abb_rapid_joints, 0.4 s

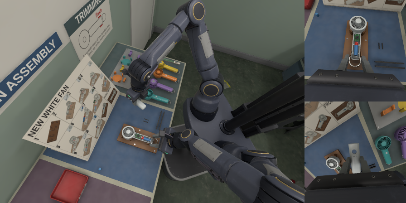R joints 38 30 54 104 133 -69 89, 444 -231 143, 3 2 -100, -82 -58 -3, 29. L joints -15 42 22 129 61 -32 107, 399 -31 57, 48 -31 -82, -54 -84 0, 38. Torso joints 477. Base. Camera 537 106 773, -23 -44 -87, -96 27 12
T_ROB_R: MoveAbsJ [38.3,29.8,54.4,103.7,133.4,-69.1,89.1], vmax, fine, tool0;
T_ROB_R: g_MoveTo 29.1;
T_ROB_L: MoveAbsJ [-15.1,41.9,22.2,128.9,61.1,-31.8,106.9], vmax, fine, tool0;
T_ROB_L: g_MoveTo 38.2;
Set_torso [477.2];
Set_base [0.0,0.0,0.0];

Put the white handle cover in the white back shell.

T_ROB_R: MoveAbsJ [25.3,42.8,52.3,92.5,126.8,-74.0,80.3], vmax, fine, tool0;
T_ROB_R: g_MoveTo 24.8;
T_ROB_L: MoveAbsJ [-15.1,42.0,22.2,128.9,60.9,-31.9,107.1], vmax, fine, tool0;
T_ROB_L: g_MoveTo 33.0;
Set_base [0.0,-0.1,0.0];
